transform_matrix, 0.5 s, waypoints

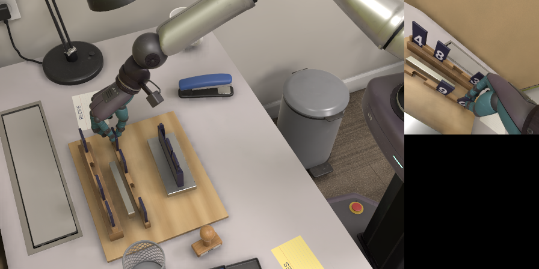R 668 -247 72, 0 0 -100, 99 13 0, 2, tips 15 36 125, 24 52 126, 6 53 125, -10 40 64, -21 40 58. Base. Camera 674 536 1006, -17 -60 -78, -96 27 1
matrix: -0.133 0.991 0.000 0.668 0.991 0.133 0.000 -0.247 0.000 0.000 -1.000 0.072; gripper: 0.002; thumb: 0.015 0.036 0.125; index: 0.024 0.052 0.126; middle: 0.006 0.053 0.125; ring: -0.010 0.040 0.064; little: -0.021 0.040 0.058
base: 0.000 0.000 0.000

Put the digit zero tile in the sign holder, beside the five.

matrix: -0.128 0.992 -0.001 0.661 0.992 0.128 0.000 -0.246 0.000 -0.001 -1.000 0.146; gripper: 0.000; thumb: 0.016 0.049 0.120; index: 0.023 0.048 0.124; middle: 0.006 0.051 0.124; ring: -0.010 0.040 0.059; little: -0.021 0.041 0.054
